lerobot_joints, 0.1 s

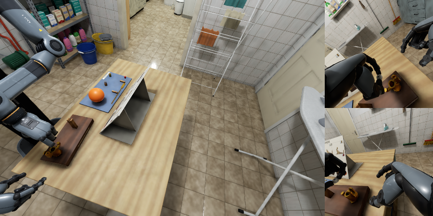R joints 27 29 -30 70 89 -51 -2, 591 -88 893, -32 70 -64, 93 35 -9, 40, tips 17 7 124, 27 85 125, 6 44 75, -13 40 67. L joints 28 22 -61 98 -3 -89 88, 524 28 930, 0 1 -100, -94 -35 0, 4, tips 18 -31 108, 25 -58 109, 6 -44 65, -13 -42 58. Torso joints 804. Base. Camera 978 66 1510, -27 56 -78, 81 57 13
{"right_j1.pos": 26.7, "right_j2.pos": 28.7, "right_j3.pos": -29.5, "right_j4.pos": 69.9, "right_j5.pos": 89.1, "right_j6.pos": -50.8, "right_j7.pos": -1.7, "right_grip.pos": 42, "right_thumb_x.pos": 16.7, "right_thumb_y.pos": 7.5, "right_thumb_z.pos": 123.7, "right_index_x.pos": 27.0, "right_index_y.pos": 84.7, "right_index_z.pos": 125.1, "right_middle_x.pos": 5.6, "right_middle_y.pos": 43.9, "right_middle_z.pos": 75.0, "right_ring_x.pos": -13.1, "right_ring_y.pos": 40.4, "right_ring_z.pos": 67.1, "left_j1.pos": 27.7, "left_j2.pos": 21.8, "left_j3.pos": -61.4, "left_j4.pos": 97.8, "left_j5.pos": -2.8, "left_j6.pos": -89.3, "left_j7.pos": 87.8, "left_grip.pos": 4, "left_thumb_x.pos": 17.6, "left_thumb_y.pos": -30.6, "left_thumb_z.pos": 107.7, "left_index_x.pos": 24.9, "left_index_y.pos": -57.6, "left_index_z.pos": 109.1, "left_middle_x.pos": 5.6, "left_middle_y.pos": -44.0, "left_middle_z.pos": 65.1, "left_ring_x.pos": -13.5, "left_ring_y.pos": -42.4, "left_ring_z.pos": 58.1, "t1.pos": 804.2, "forward.pos": 0.0, "left.pos": 0.0, "turn_left.pos": 0.0}

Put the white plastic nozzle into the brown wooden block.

{"right_j1.pos": 26.6, "right_j2.pos": 28.8, "right_j3.pos": -29.5, "right_j4.pos": 70.0, "right_j5.pos": 89.1, "right_j6.pos": -50.8, "right_j7.pos": -1.7, "right_grip.pos": 42, "right_thumb_x.pos": 16.8, "right_thumb_y.pos": 7.4, "right_thumb_z.pos": 123.7, "right_index_x.pos": 27.1, "right_index_y.pos": 84.9, "right_index_z.pos": 125.1, "right_middle_x.pos": 5.6, "right_middle_y.pos": 43.9, "right_middle_z.pos": 75.3, "right_ring_x.pos": -13.1, "right_ring_y.pos": 40.5, "right_ring_z.pos": 67.4, "left_j1.pos": 26.9, "left_j2.pos": 20.8, "left_j3.pos": -62.6, "left_j4.pos": 94.0, "left_j5.pos": -4.1, "left_j6.pos": -85.7, "left_j7.pos": 89.5, "left_grip.pos": 0, "left_thumb_x.pos": 18.0, "left_thumb_y.pos": -33.9, "left_thumb_z.pos": 106.2, "left_index_x.pos": 25.0, "left_index_y.pos": -54.2, "left_index_z.pos": 107.6, "left_middle_x.pos": 5.6, "left_middle_y.pos": -44.0, "left_middle_z.pos": 65.8, "left_ring_x.pos": -13.3, "left_ring_y.pos": -42.0, "left_ring_z.pos": 58.0, "t1.pos": 804.2, "forward.pos": -0.1, "left.pos": 0.0, "turn_left.pos": 0.0}
